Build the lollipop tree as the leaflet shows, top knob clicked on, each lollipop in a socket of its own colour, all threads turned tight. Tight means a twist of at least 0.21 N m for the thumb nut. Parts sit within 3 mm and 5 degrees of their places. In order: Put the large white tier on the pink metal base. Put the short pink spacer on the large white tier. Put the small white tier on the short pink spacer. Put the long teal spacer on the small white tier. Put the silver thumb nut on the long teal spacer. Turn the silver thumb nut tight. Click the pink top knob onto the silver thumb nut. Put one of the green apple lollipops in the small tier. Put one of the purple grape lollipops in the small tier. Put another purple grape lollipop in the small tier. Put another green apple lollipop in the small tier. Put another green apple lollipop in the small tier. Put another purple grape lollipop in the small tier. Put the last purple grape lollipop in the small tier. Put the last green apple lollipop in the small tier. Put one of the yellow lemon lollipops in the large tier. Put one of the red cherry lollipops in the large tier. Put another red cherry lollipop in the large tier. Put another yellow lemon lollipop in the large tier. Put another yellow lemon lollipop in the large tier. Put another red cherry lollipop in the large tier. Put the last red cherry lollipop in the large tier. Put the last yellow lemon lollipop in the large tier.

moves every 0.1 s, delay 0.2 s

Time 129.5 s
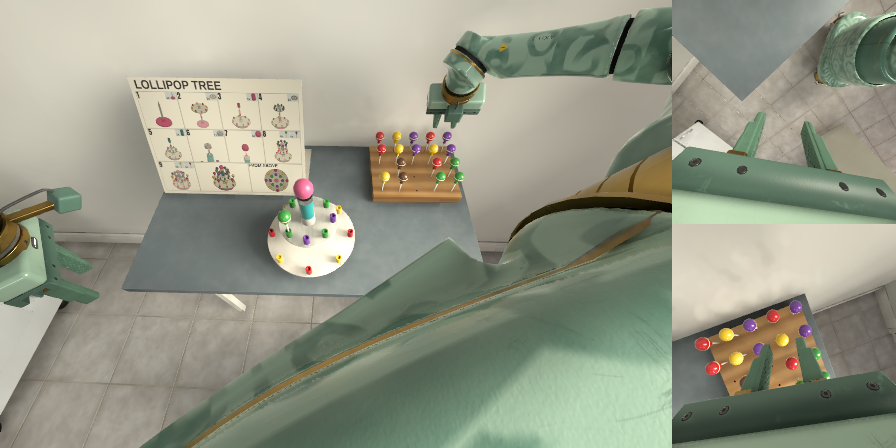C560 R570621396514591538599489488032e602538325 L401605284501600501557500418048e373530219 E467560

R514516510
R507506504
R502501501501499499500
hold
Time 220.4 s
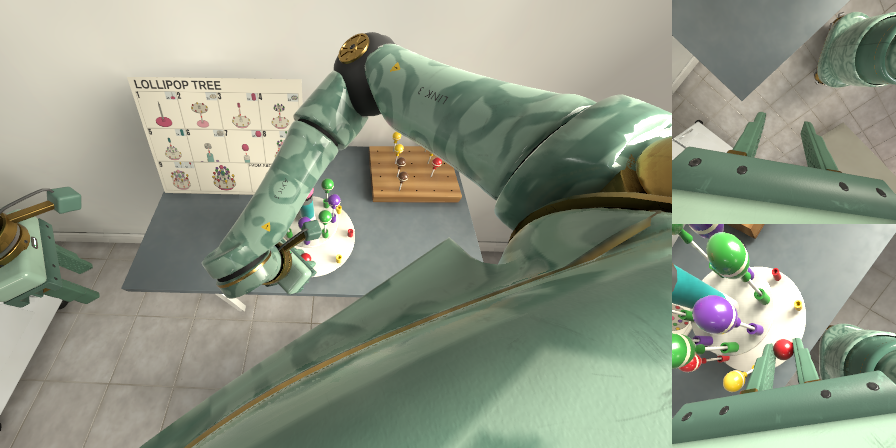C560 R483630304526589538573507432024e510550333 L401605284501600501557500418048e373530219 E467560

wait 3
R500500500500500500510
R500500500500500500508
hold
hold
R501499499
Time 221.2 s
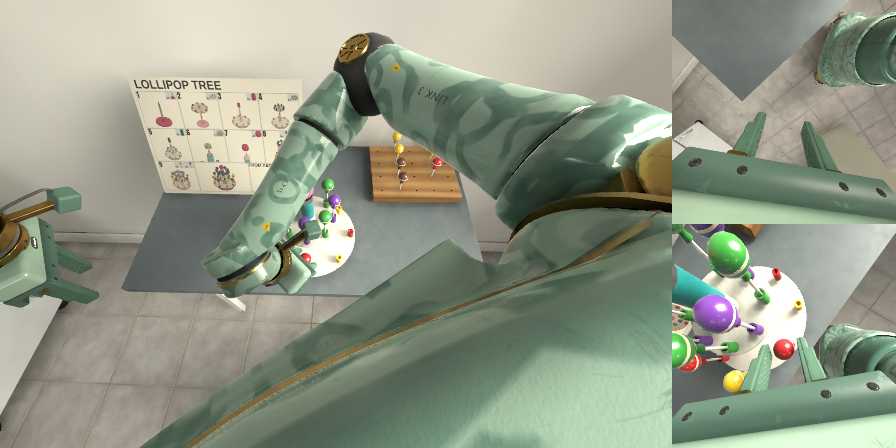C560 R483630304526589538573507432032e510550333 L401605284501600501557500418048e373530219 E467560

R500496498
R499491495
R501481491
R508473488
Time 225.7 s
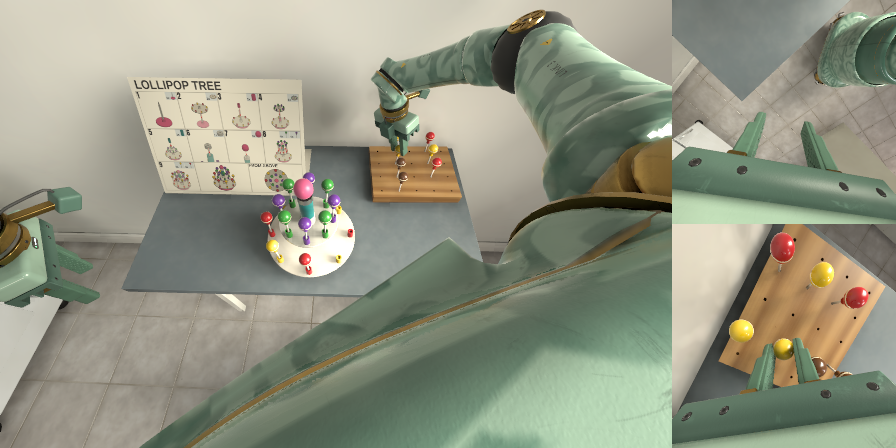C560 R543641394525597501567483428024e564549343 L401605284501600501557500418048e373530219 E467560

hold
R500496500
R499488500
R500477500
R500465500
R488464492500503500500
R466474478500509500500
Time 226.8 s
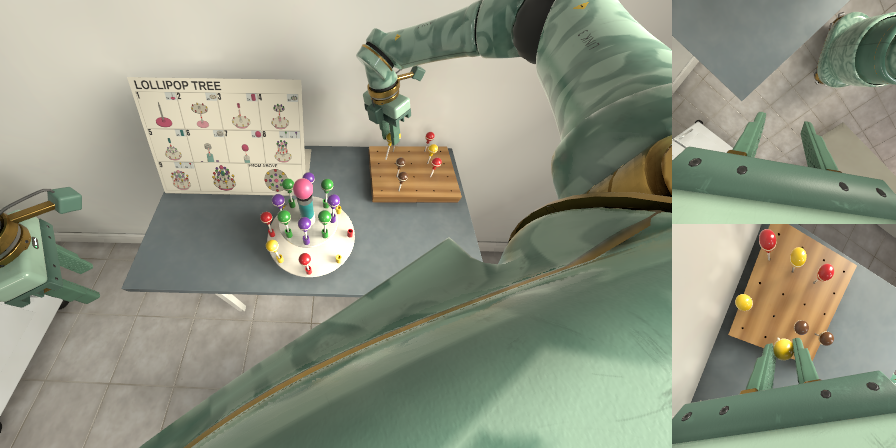C560 R529624385526597498556483419024e563538344 L401605284501600501557500418048e373530219 E467560

R451497469500515500500
R450498469500514500500
R450499469500514501500
R450500470500514501500
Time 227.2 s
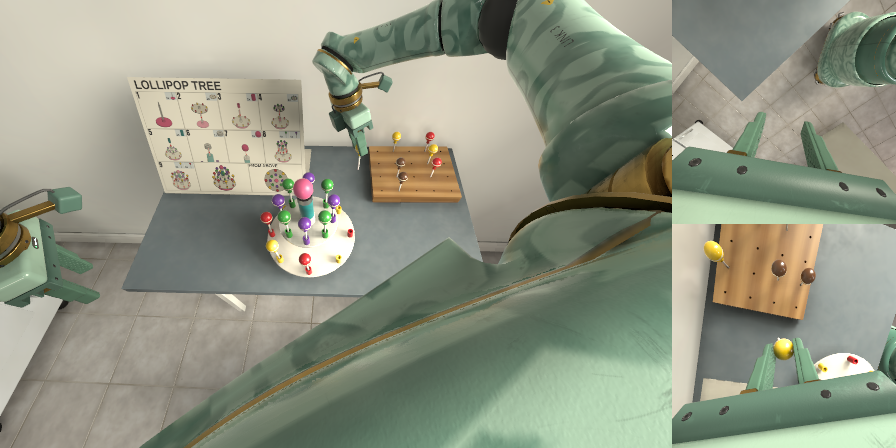C560 R508622372525596492538483409024e550539345 L401605284501600501557500418048e373530219 E467560

R450502470500514500500
R451503470500514500500
R451503470500514500500
R452504471500514500500
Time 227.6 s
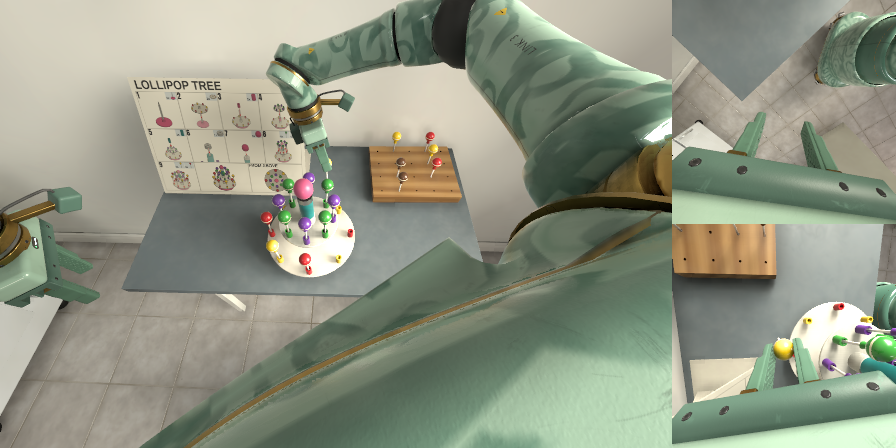C560 R487622359523596487518482403024e535542344 L401605284501600501557500418048e373530219 E467560

R459504475500512501500
R470503481500509501500
R482502489500505501500
hold
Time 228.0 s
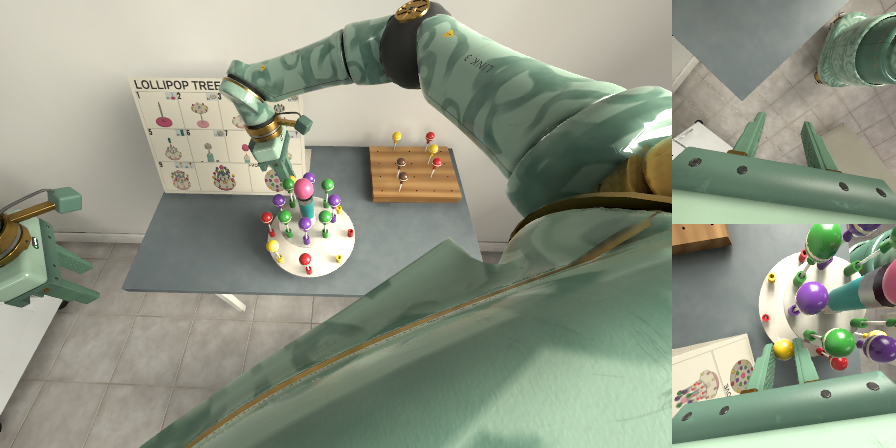C560 R468624347520596482499481402024e522547340 L401605284501600501557500418048e374530219 E467560

hold
hold
hold
R501500500500500501500
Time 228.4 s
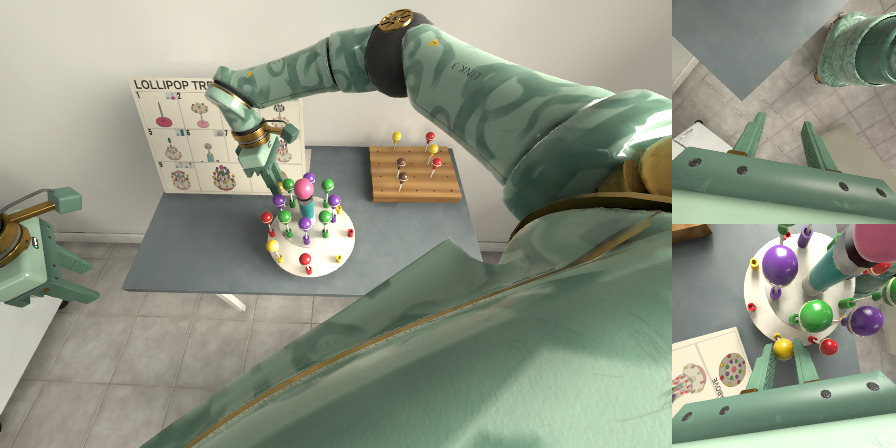C560 R465624345519596481497481402024e521547339 L401605284501600501557500418048e373530219 E467560

R502501500500500502500
R502505500500500502500
R502508500500500502500
R502510499500500502500
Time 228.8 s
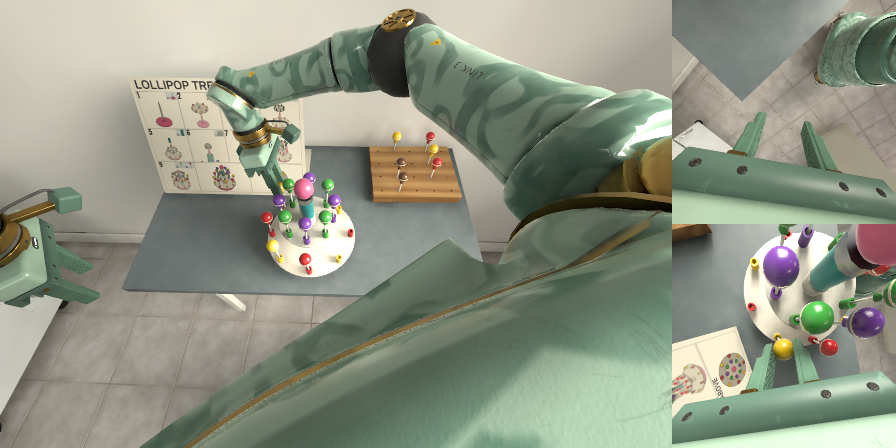C560 R465625345518597481497481402024e522548339 L401605284501600501557500418048e373530219 E467560

R503510499500500503500
R502508500
R502505500
hold
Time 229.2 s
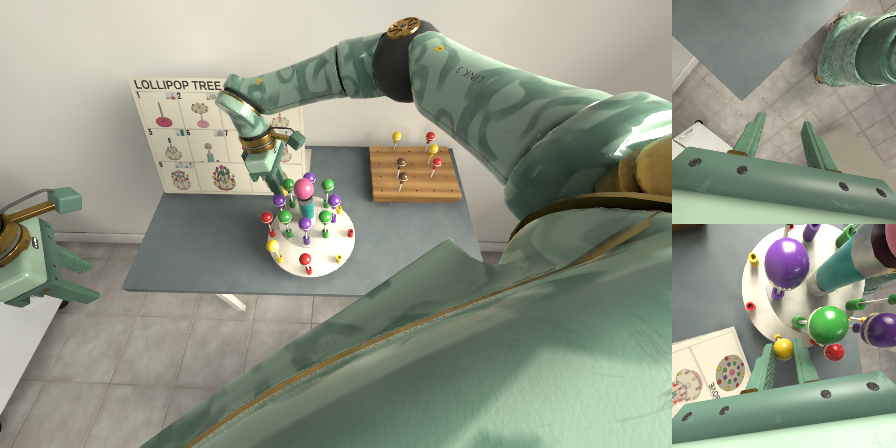C560 R466629345514597481498481402024e524550340 L401605284501600501557500418048e373530219 E467560

hold
hold
hold
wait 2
R502500500
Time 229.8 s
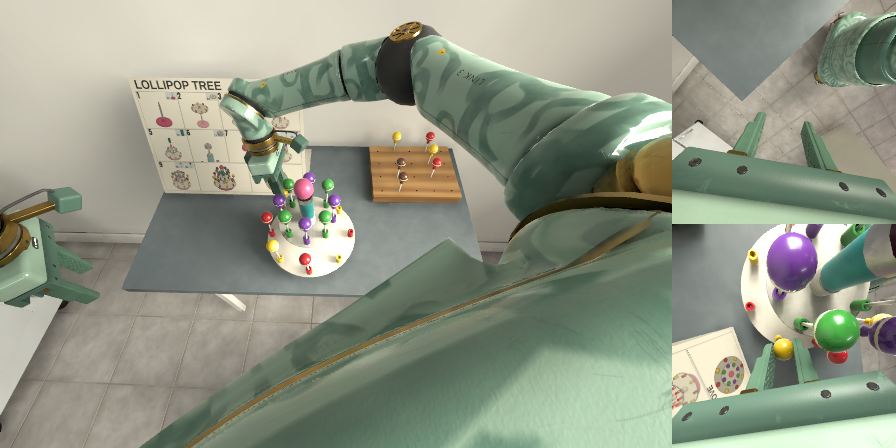C560 R466630345514597481498481402024e524551340 L401605284501600501557500418048e373530219 E467560

hold
hold
hold
R501500499500500500510
R501500499500500500508
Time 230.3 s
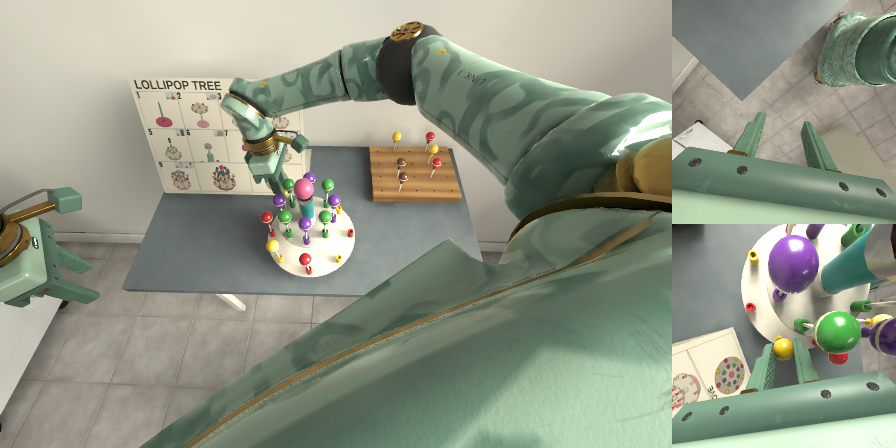C560 R466630346514597481498481402024e525551340 L401605284501600501557500418048e373530219 E467560

hold
hold
R500497500
R499494501
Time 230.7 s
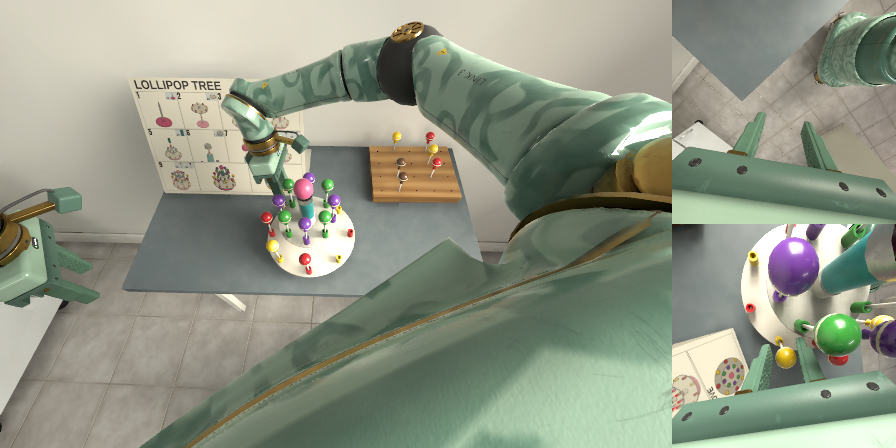C560 R467630345514597481498481402032e525551340 L401605284501600501557500418048e373530219 E467560

R501487506501500500500
R504478512502500501500
R515479523505499501500
R530492534509499502500
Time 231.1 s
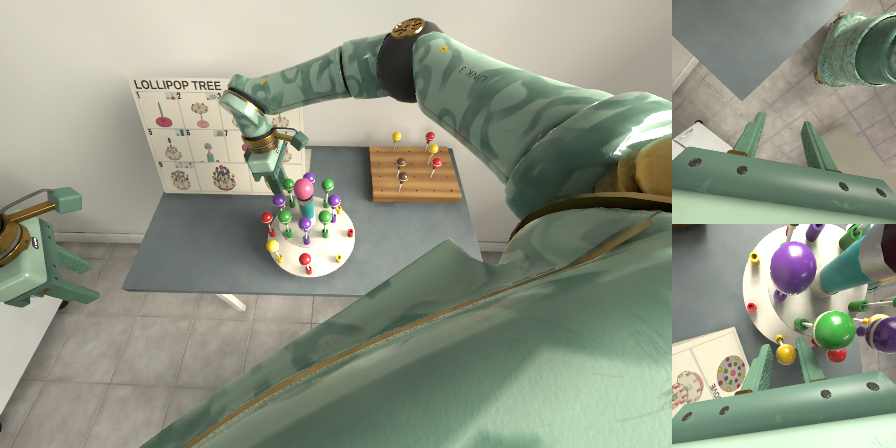C560 R467626347514597482498482402032e526547341 L401605284501600501557500418048e373530219 E467560

R540502541511499503500
R543504543512499503500
R544504544513498503500
R543504542512498502500
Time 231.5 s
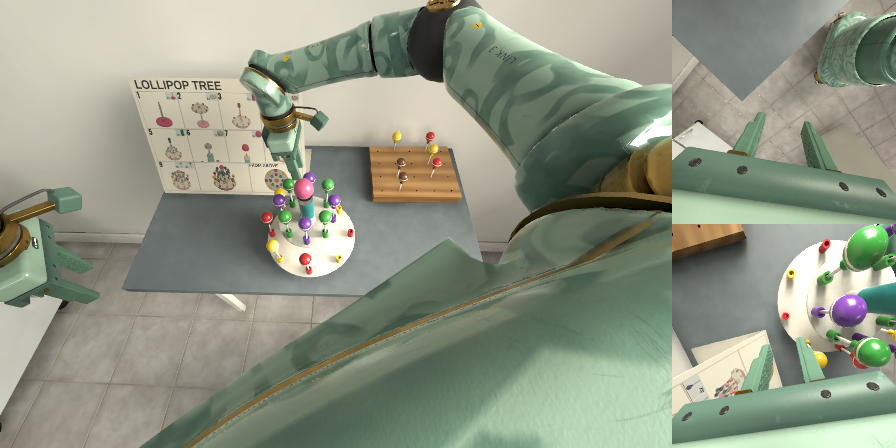C560 R479623362510599495499495400032e541544345 L401605284501600501557500418048e373530219 E467560

R543504542512499502500
R543505542512499503500
R545505541513499503500
R547505537513499503500
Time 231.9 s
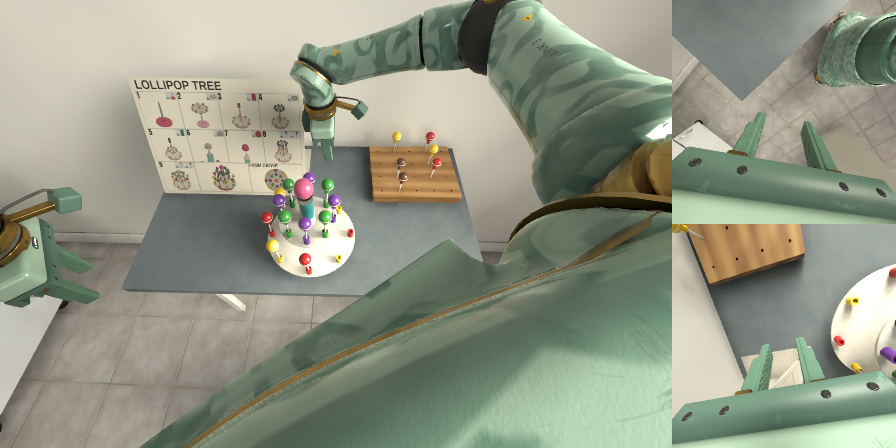C560 R497625381506599513501513401032e557543345 L401605284501600501557500418048e373530219 E467560

R550505532513500503500
R553506525512500503500
R556507519512500502500
R556507513512500502500
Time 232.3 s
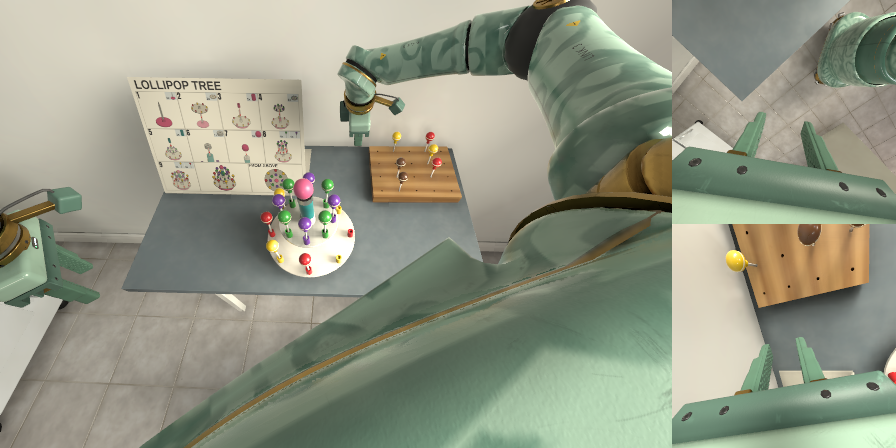C560 R517627396501595531501531405032e573545341 L401605284501600501557500418048e373530219 E467560

R550507509510500502500
R536504506507500502500
R521502504505500501500
R508501501
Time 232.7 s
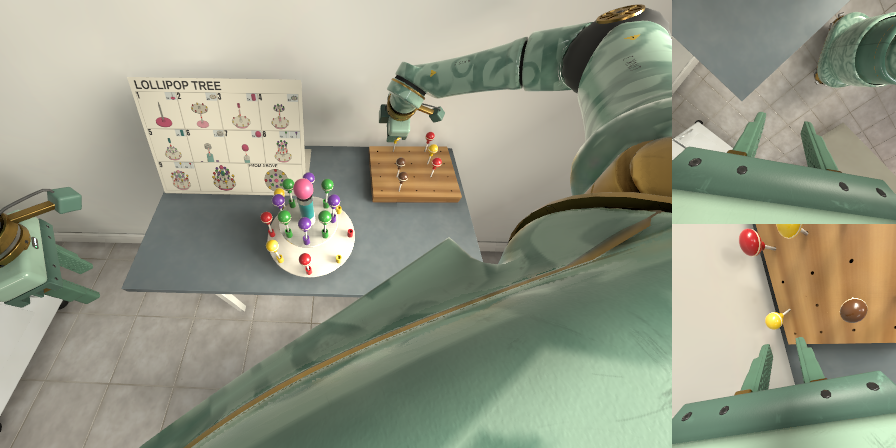C560 R539631402498589545499545411032e588546335 L401605284501600501557500418048e373530219 E467560

hold
hold
hold
R500499500
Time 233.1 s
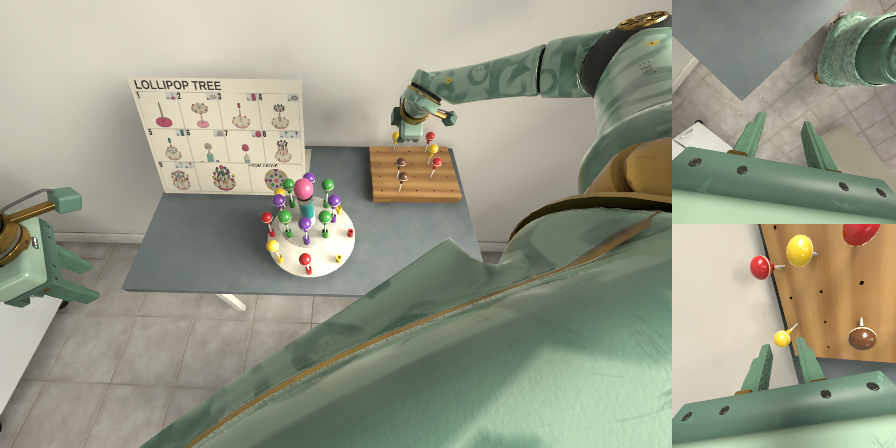C560 R542631402497588548499548412032e590546334 L401605284501600501557500418048e373530219 E467560

R500500500500500500506
R500503502
R500508504
R500515508
R500519510
R500516509
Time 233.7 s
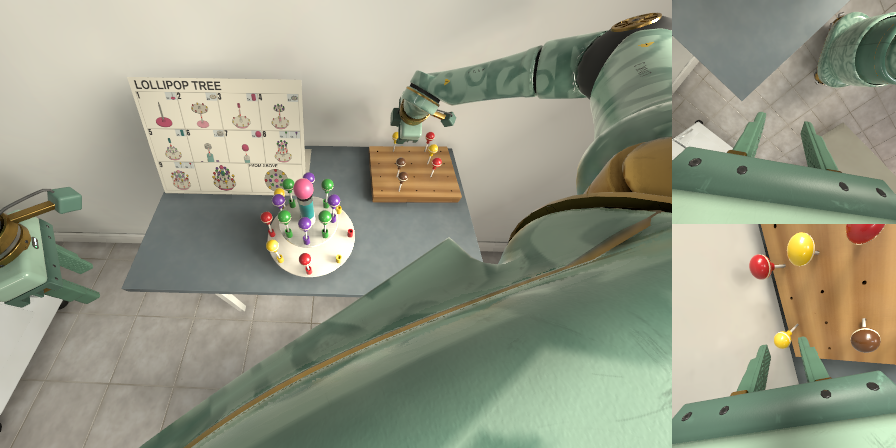C560 R542633404497588548499548412038e587548335 L401605284501600501557500418048e373530219 E467560

R500510506
R500504503
R500501501
hold
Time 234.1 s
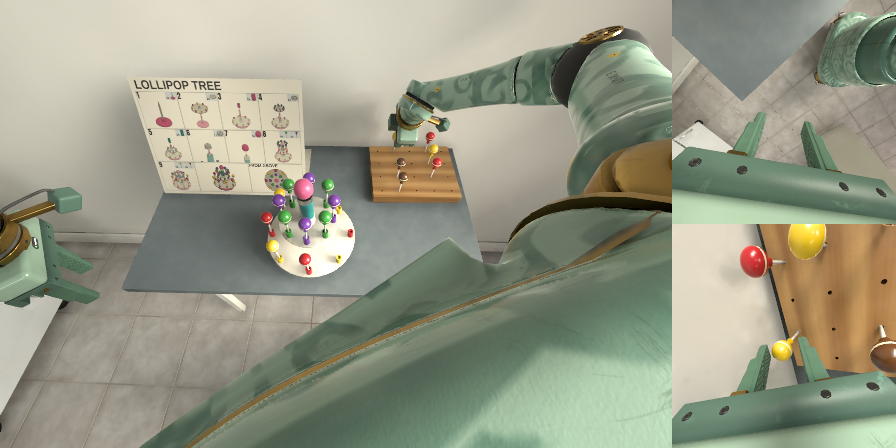C560 R542640407497588547499547412038e583551336 L401605284501600501557500418048e373530219 E467560

hold
hold
R500499499500500500462
hold
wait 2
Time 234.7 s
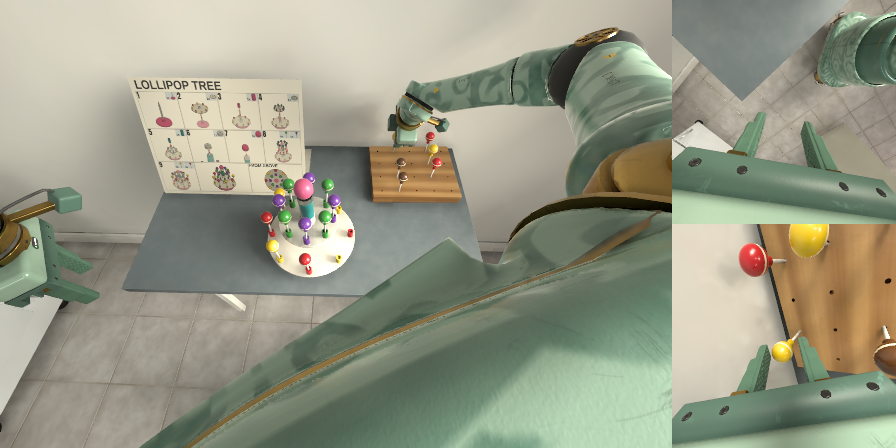C560 R542640407497588547499547412025e583551336 L401605284501600501557500418048e373530219 E467560

R500500500
hold
R500498500
R500491500
R501482500
R500469500
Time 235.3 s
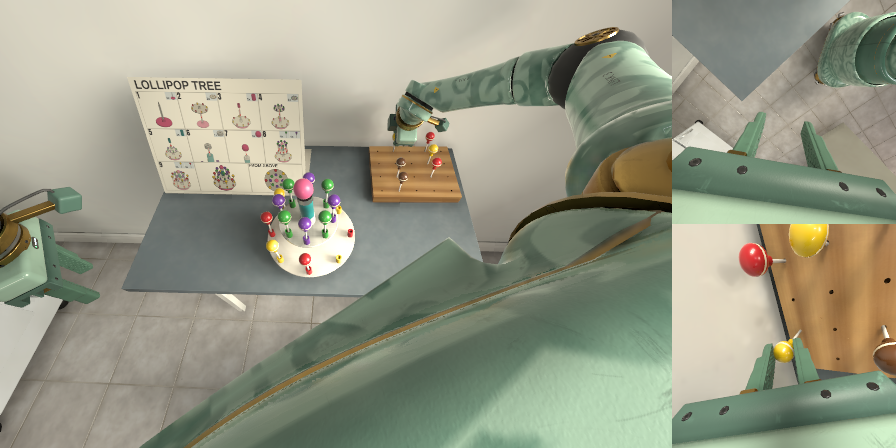C560 R542639407497588547499547412025e584550336 L401605284501600501557500418048e373530219 E467560

R498460495500497501500
R485468470499483500500
R472482443500468500500
R470490433500463500500
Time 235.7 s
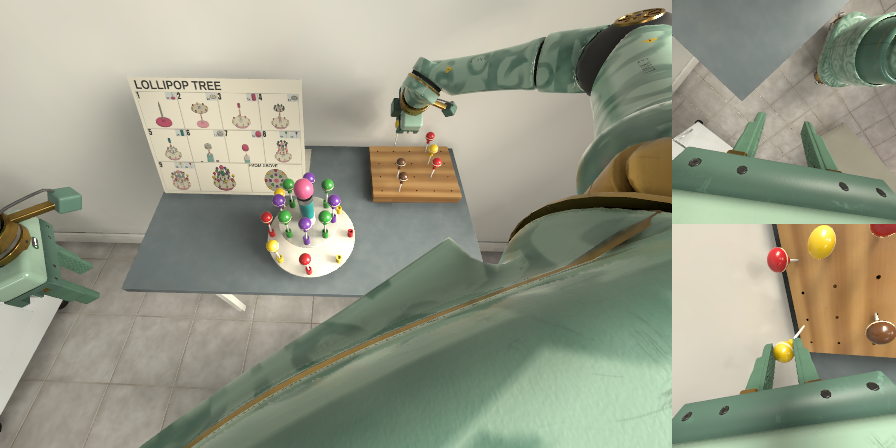C560 R540625403492588547507548412025e592544333 L401605284501600501557500418048e373530219 E467560

R473493434499465501500
R477495434498466501500
R482497434499466500500
R485499433499467500500
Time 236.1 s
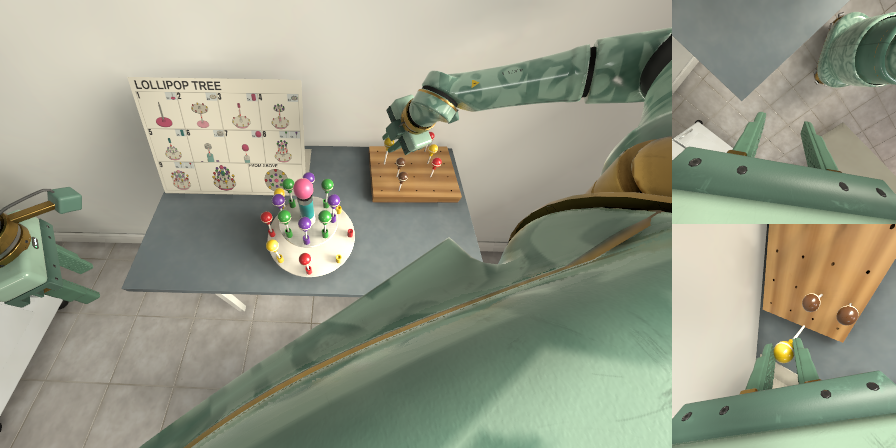C560 R529621375470587539549549428025e603541324 L401605284501600501557500418048e373530219 E467560

R487500432499467501500
R485501433498466501500
R480502433498465500500
R472503438499466500500
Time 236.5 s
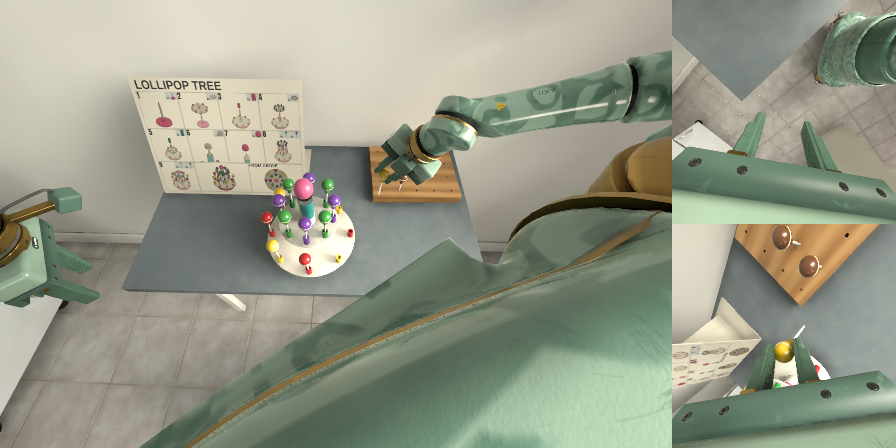C560 R523621347455587521577549459025e610541317 L401605284501600501557500418048e373530219 E467560

R464504442499467500500e478505524
R458505447499468500500e465505535
R458504453499469500500e456506537
R466504462499476500500
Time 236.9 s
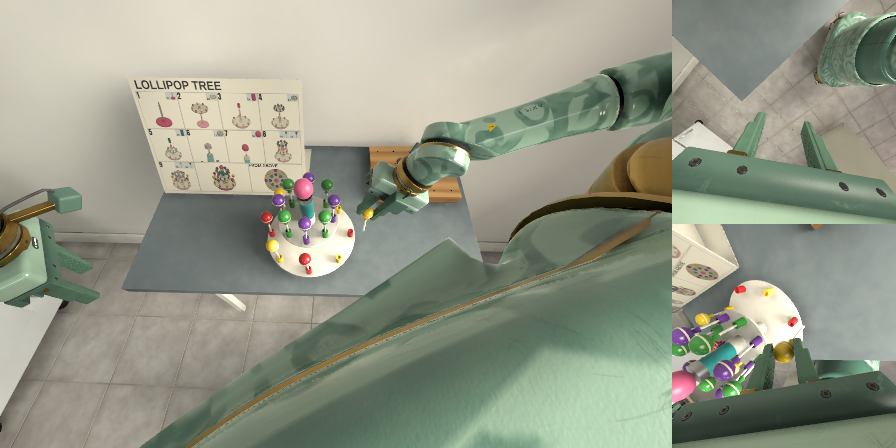C560 R509622323451587499587549499025e601542326 L401605284501600501557500418048e373530219 E467560

R477502475499484500500
R489501487500492501500
R497500496500497501500
hold
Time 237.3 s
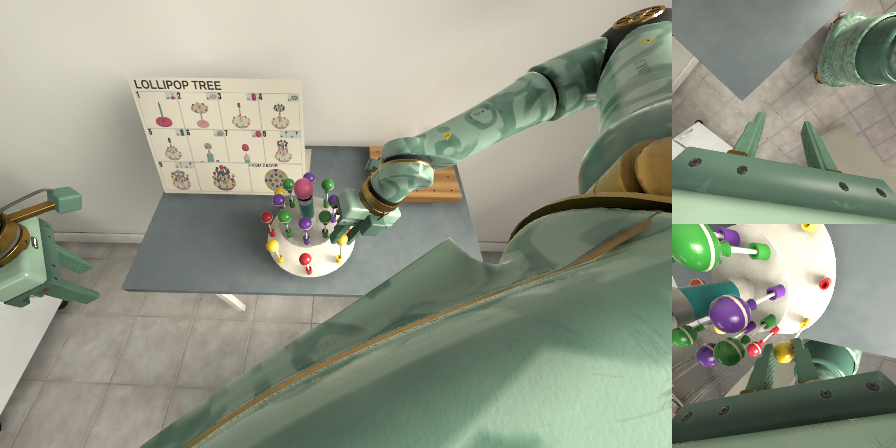C560 R499623311453587486585549521025e589545335 L401605284501600501557500418048e373530219 E467560

R500499500
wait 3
R499500500
hold
hold
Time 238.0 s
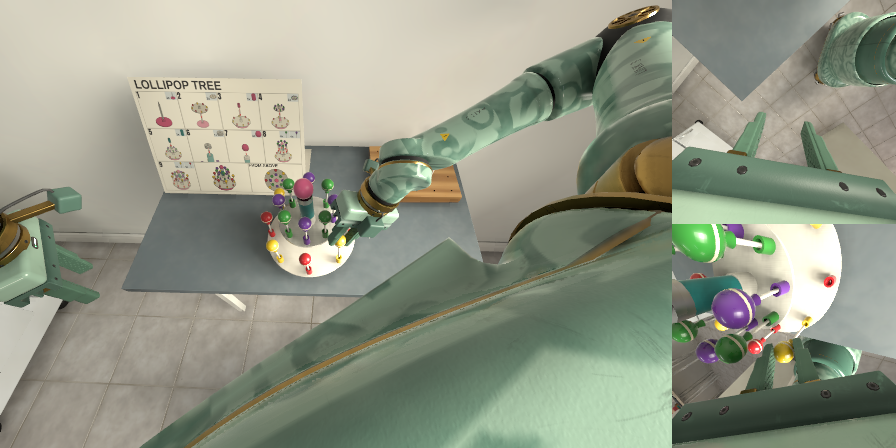C560 R499623311453587486584549522025e588545335 L401605284501600501557500418048e373530219 E467560

hold
hold
R500501499
R500502499501500499500
R500504499
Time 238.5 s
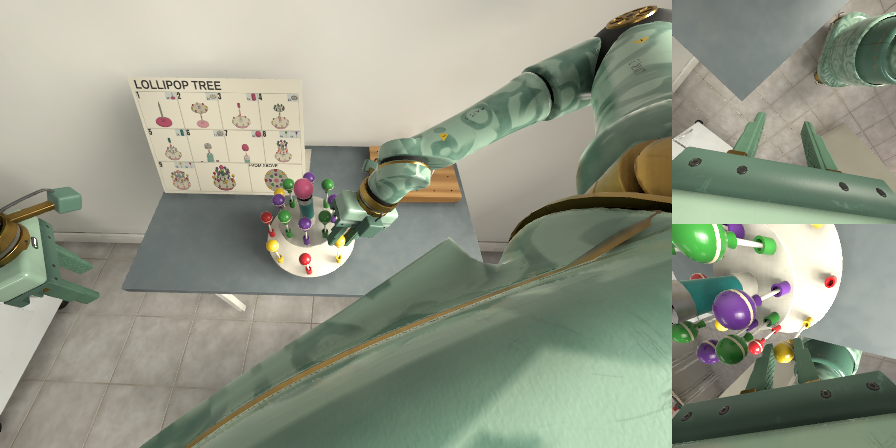C560 R498623311453587486584549522025e588545335 L401605284501600501557500418048e373530219 E467560

R500505500
R501505500
R501505499
R500506498501500500500
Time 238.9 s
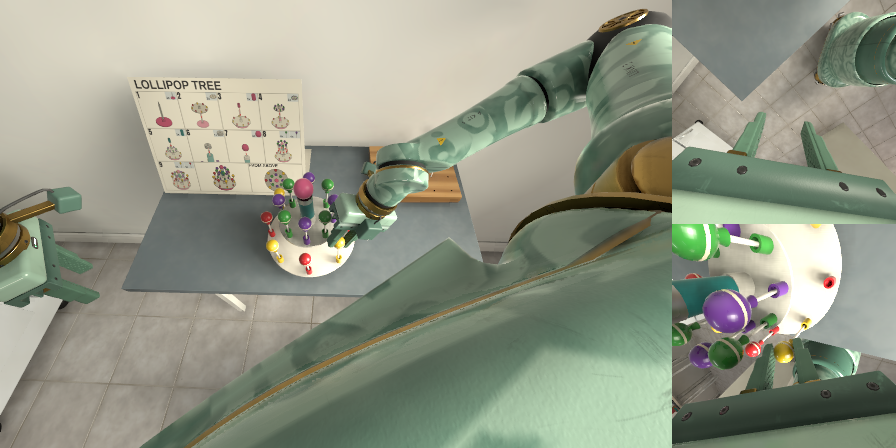C560 R498625311454588486585548522025e587546335 L401605284501600501557500418048e373530219 E467560

R500506498
R500505498501500500500
R500505498501500500500
R499504498
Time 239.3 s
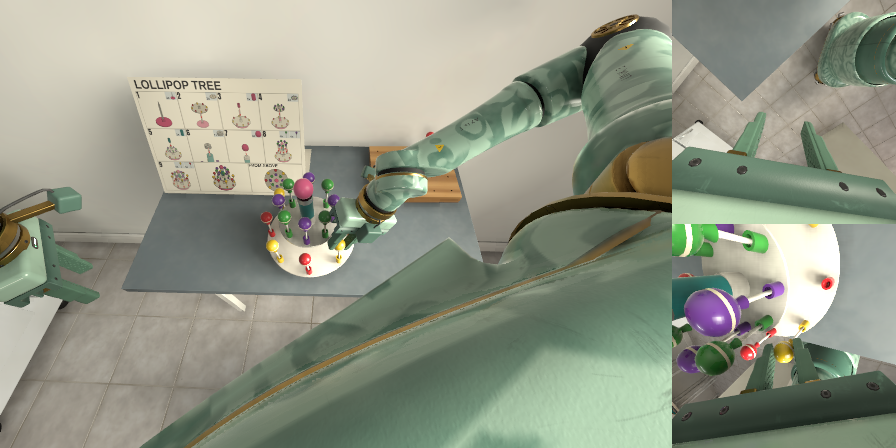C560 R499628311454588488585548523025e586548335 L401605284501600501557500418048e373530219 E467560

R499504498500500501500
hold
hold
R500499498499500500510
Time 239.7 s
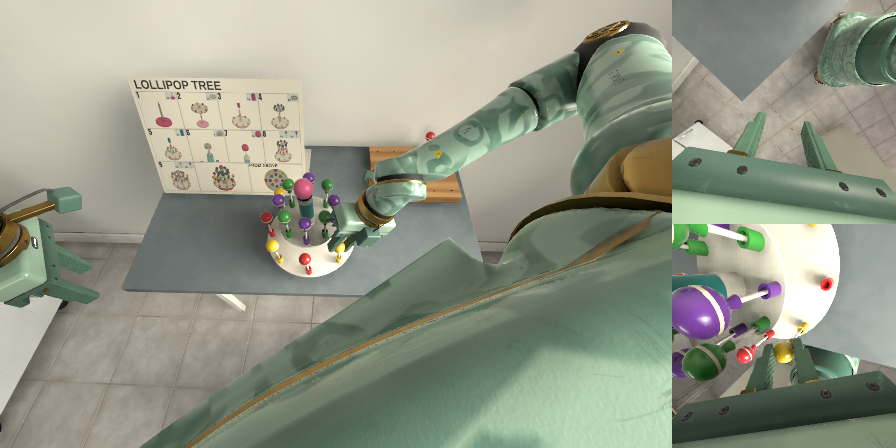C560 R498629310453588490585548523025e586549335 L401605284501600501557500418048e373530219 E467560

R500499498499500500507
hold
R501498501
R503494502
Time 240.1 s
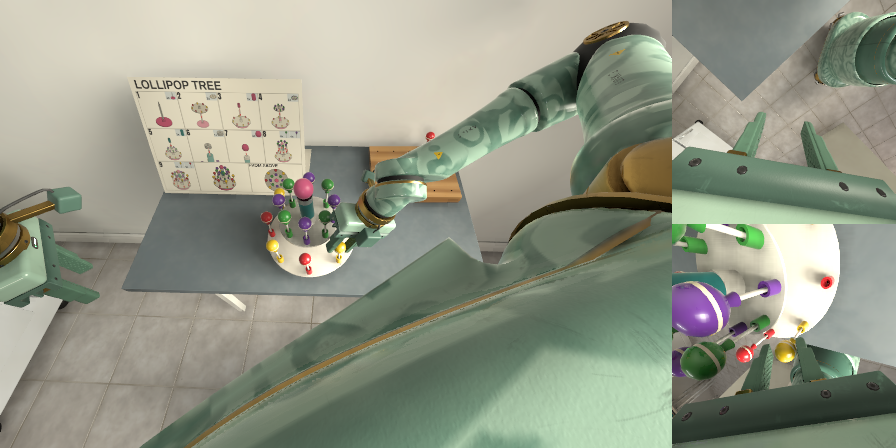C560 R498629310454588489585548523032e586549336 L401605284501600501557500418048e373530219 E467560

R510486505500501499500
R519479511500503498500
R529484522500509494500
R537496535499515490500
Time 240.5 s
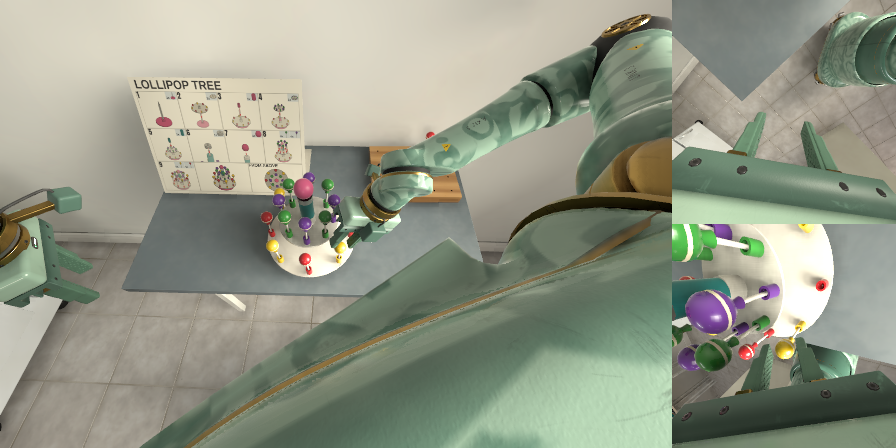C560 R503624313455588490586547521032e592545333 L401605284501600501557500418048e373530219 E467560

R541504543497517488500
R542506546496518488500
R542506545496518488500
R543506544495518487500
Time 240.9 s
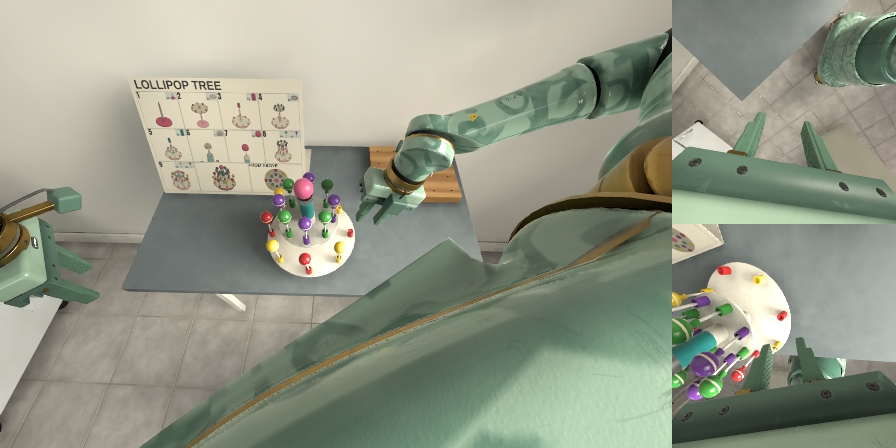C560 R519624330467594496594533499032e602541325 L401605284501600501557500418048e373530219 E467560

R543506544494518488500
R543505545494518488500
R541505543493518489500
R541505543493518489500e491497509
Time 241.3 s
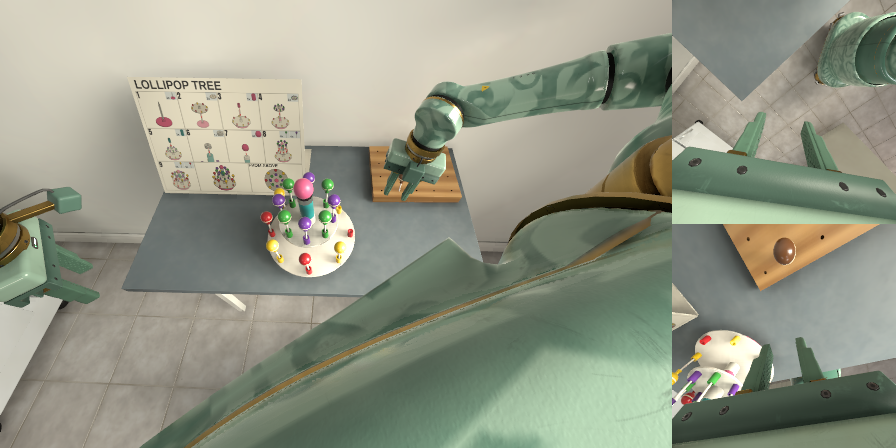C560 R536627349482598494595516472032e604540323 L401605284501600501557500418048e373530219 E467560

R542505543492517490500e486497513
R541504543492517491500
R540504542491517491500
R539503541491516492500
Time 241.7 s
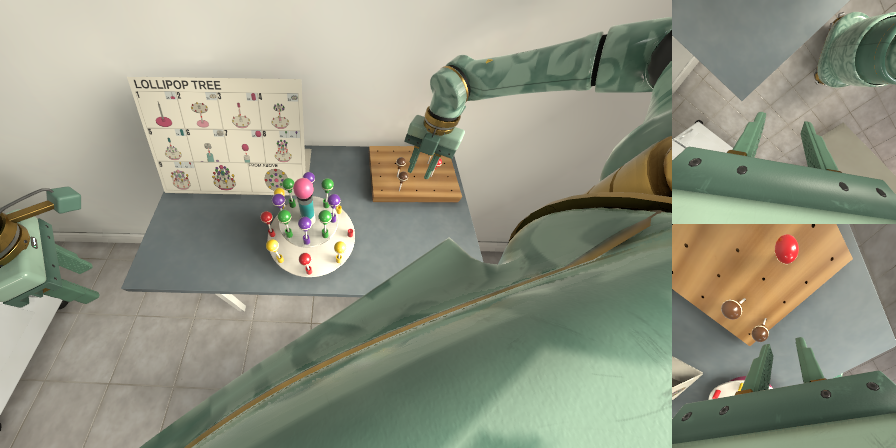C560 R553629367493599485586499449032e599539328 L401605284501600501557500418048e373530219 E467560

R532502534492513494500
R523502525494509495500
R512501514497505497500
hold
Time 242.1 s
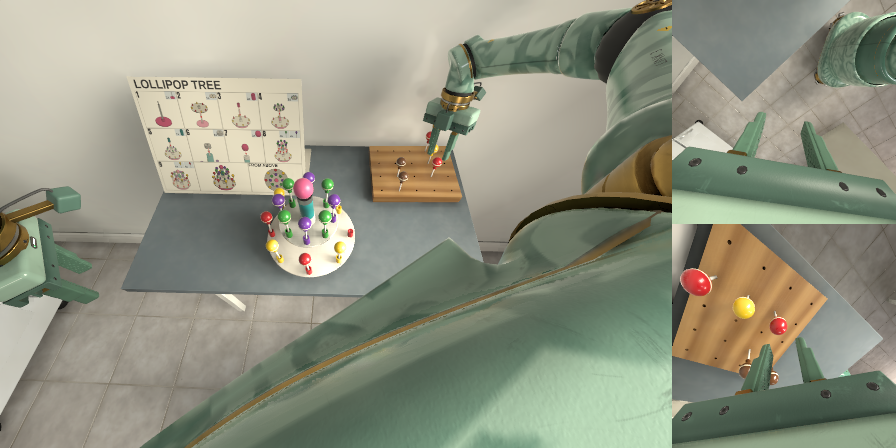C560 R567630381497596474574484434032e588542335 L401605284501600501557500418048e373530219 E467560

hold
R501504499501500499506
R501509498
R500516496
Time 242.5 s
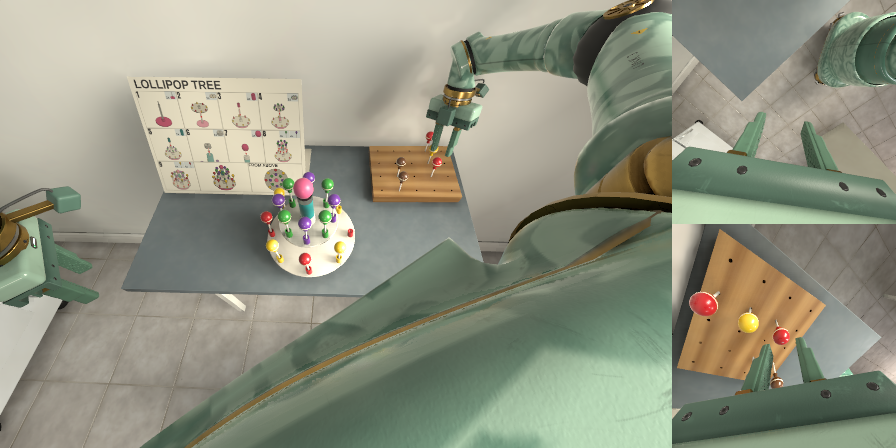C560 R568631383498596473572483433038e586543336 L401605284501600501557500418048e373530219 E467560

R500521494
R500518495
R500512497
R500505498
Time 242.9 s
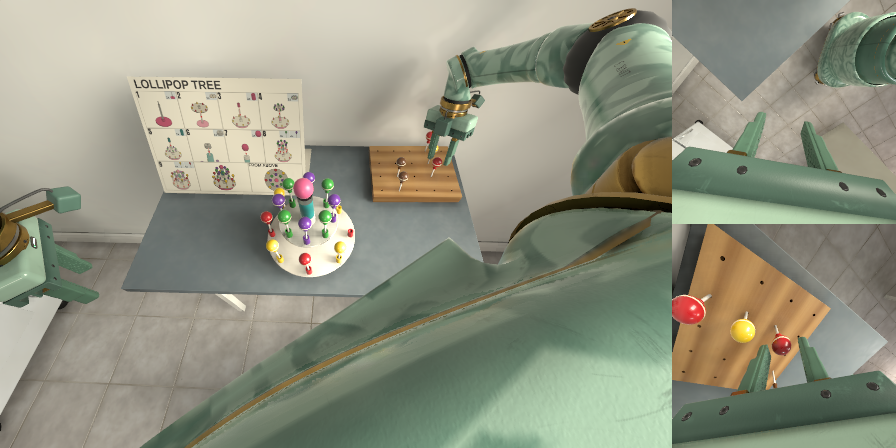C560 R568639381499596473572483433038e585547336 L401605284501600501557500418048e373530219 E467560

hold
hold
hold
R500500500500500500462
hold
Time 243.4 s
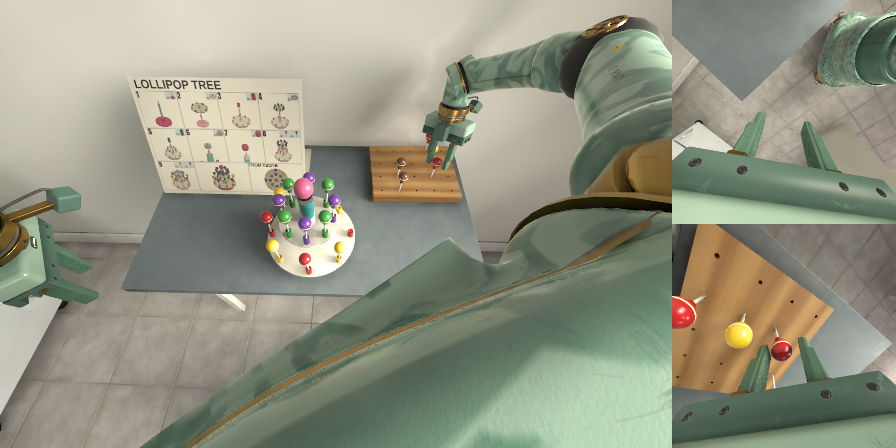C560 R568640380499596474572483433038e584548336 L401605284501600501557500418048e373530219 E467560

hold
hold
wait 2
R500498500
R500492500
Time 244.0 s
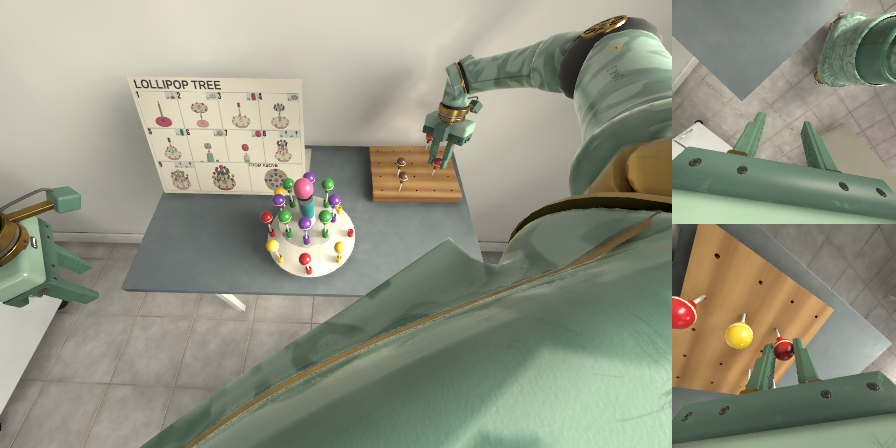C560 R568640381499596474572483433025e584548336 L401605284501600501557500418048e373530219 E467560

R501483499
R500469499
R496459498
R477459492
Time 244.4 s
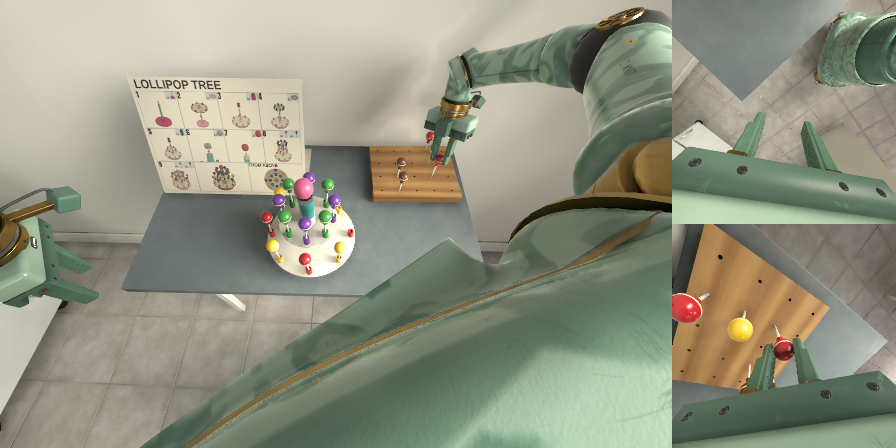C560 R568633380499597474572483433025e588544335 L401605284501600501557500418048e373530219 E467560

R457466485e503483499
R446471482e495484503
R445474482
R445479483
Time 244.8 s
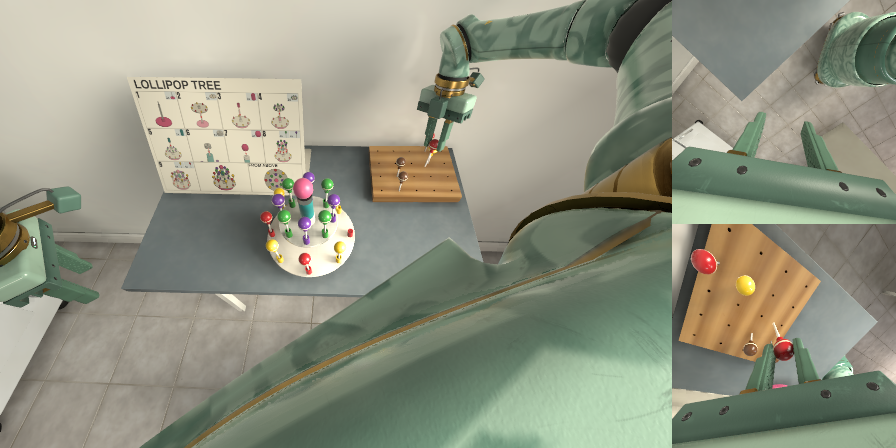C560 R553618375499597474573483433025e590536334 L401605284501600501557500418048e373530219 E467560

R444485483500500500500
R442492482
R442497481
R442502481
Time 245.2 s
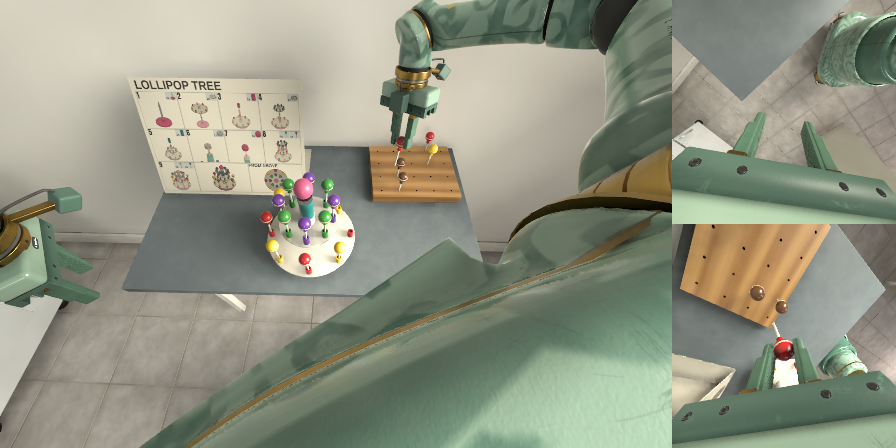C560 R530612368500597474573483433025e582534338 L401605284501600501557500418048e373530219 E467560

R442505482
R443511482
R445516483
R446520483e453511507
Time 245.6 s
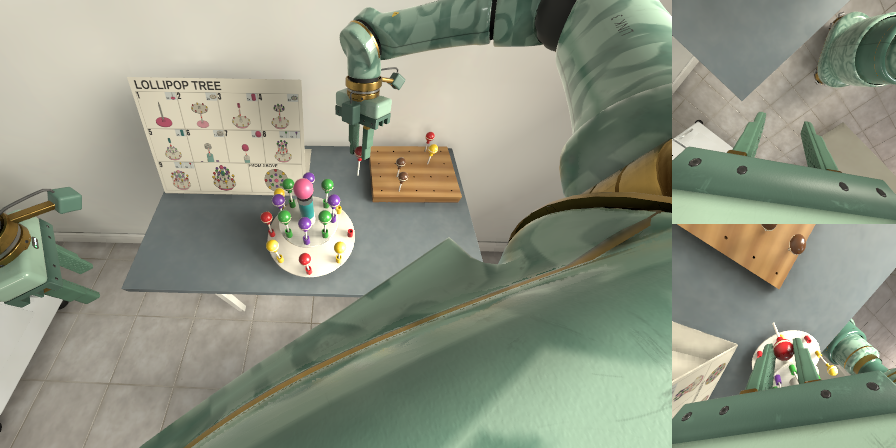C560 R506614360500596474572482434025e566536344 L401605284501600501557500418048e373530219 E467560

R450522484e454513504
R462518488501500500500e464514501
R475512492e478510499
R487506496
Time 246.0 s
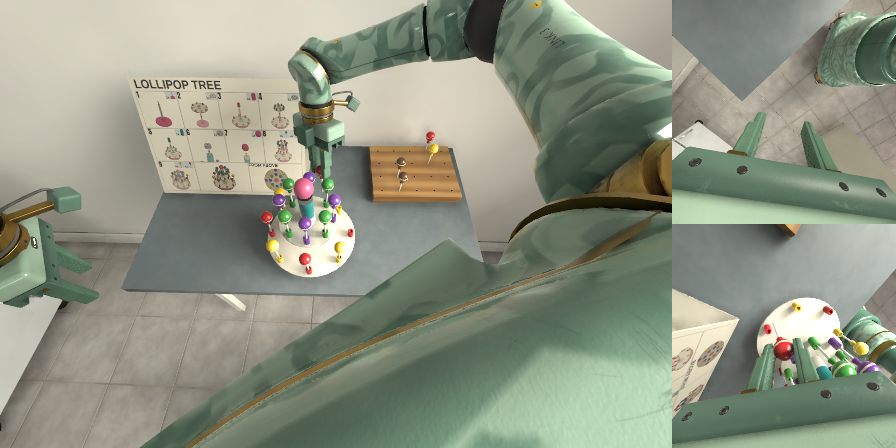C560 R486622353500596473572481434025e548541345 L401605284501600501557500418048e374530219 E467560

hold
hold
hold
hold
hold
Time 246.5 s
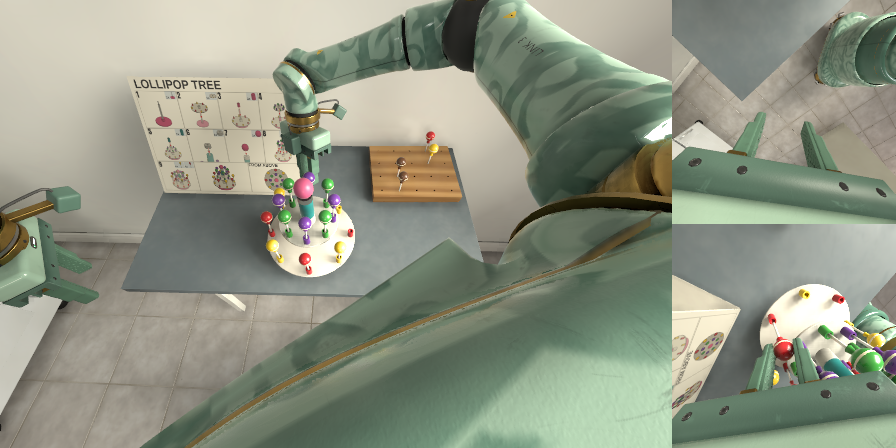C560 R482623352500596474572482433025e545542345 L401605284501600501557500418048e373530219 E467560

R501500500
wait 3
R501501500
R501502500
R501506500
R500509500
R501511499501501501500
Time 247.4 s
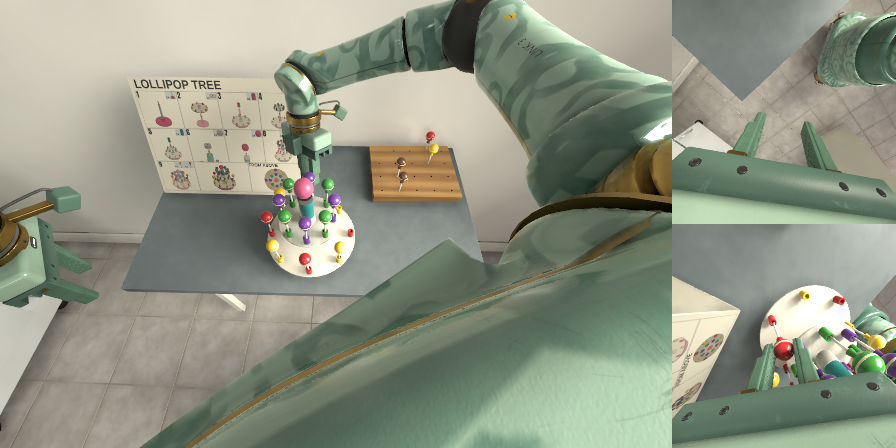C560 R482625352500596474572482433025e545543345 L401605284501600501557500418048e373530219 E467560

R502510499501501502500
R502508499501500502500
R502505499
hold
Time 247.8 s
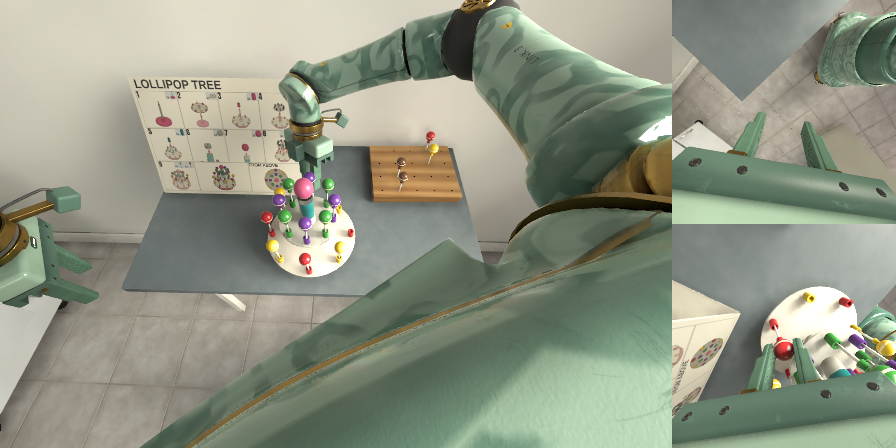C560 R483629352497597474572484433025e546545345 L401605284501600501557500418048e373530219 E467560

R501501500500500500500
hold
hold
hold
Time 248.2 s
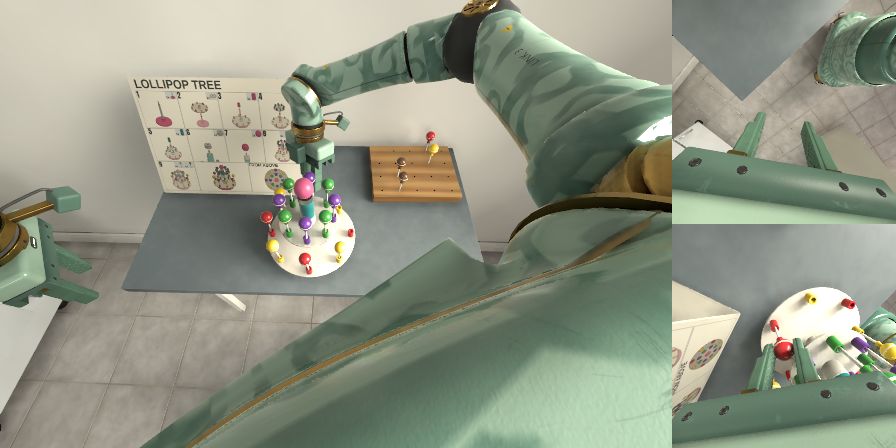C560 R483630352496597475572485433025e547546345 L401605284501600501557500418048e373530219 E467560

hold
R501500499500500499510
R501500499500500499507
hold
hold
